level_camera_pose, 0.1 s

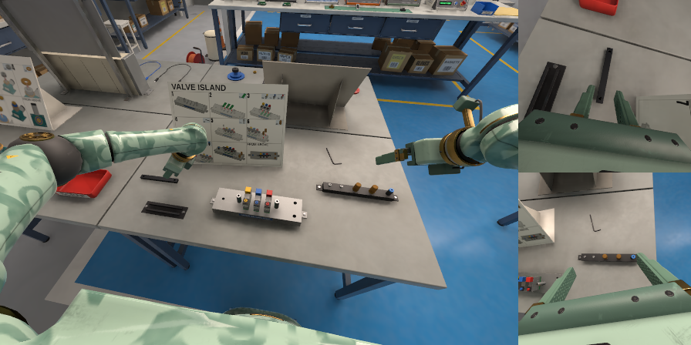R 360 359 325, -4 83 55, 100 1 6, 110. L -316 535 433, -62 78 8, 14 1 99, 36. Base. Camera 600, 0 78 62, 100 0 0
R590590331496583555600501506110 L421634358438578508514501599036 B500500500

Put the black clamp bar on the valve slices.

L421635358439578508514500599036
